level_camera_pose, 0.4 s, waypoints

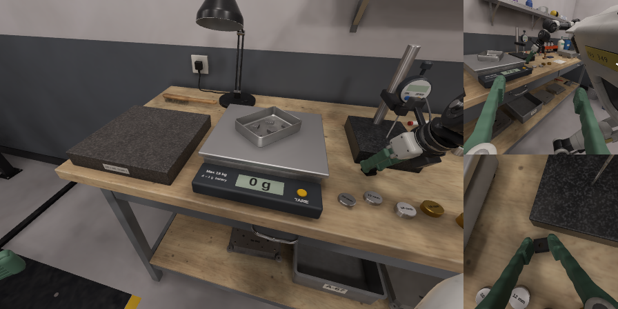R 387 374 426, -8 86 51, 99 0 15, 26. L -209 230 36, 91 7 41, 41 6 -91, 124. Camera 407, 0 62 78, 100 0 0
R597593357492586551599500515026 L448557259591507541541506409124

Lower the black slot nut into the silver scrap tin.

R596578357492586551599500515000
